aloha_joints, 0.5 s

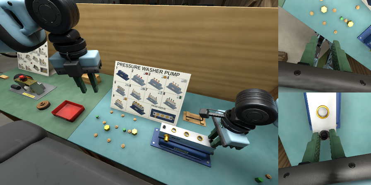R joints 116 46 -102 119 91 -81 -26, 413 -186 133, 0 0 -100, 99 16 0, 19. L joints 148 62 -103 125 117 -98 87, 351 277 315, 0 0 -100, 42 -91 0, 28. Torso joints 463. Base. Camera 156 28 546, 69 25 -68, 34 -94 0
[2.584, 1.088, -1.795, 2.186, 2.040, -1.703, 1.526, 0.26, 2.032, 0.795, -1.781, 2.085, 1.586, -1.417, -0.448, 0.17, 0.463, 0.000, 0.000, 0.000]

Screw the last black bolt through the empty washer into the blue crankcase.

[2.582, 1.088, -1.797, 2.186, 2.038, -1.701, 1.526, 0.26, 2.020, 0.793, -1.771, 2.079, 1.585, -1.426, -1.483, 0.17, 0.463, 0.000, 0.000, 0.000]
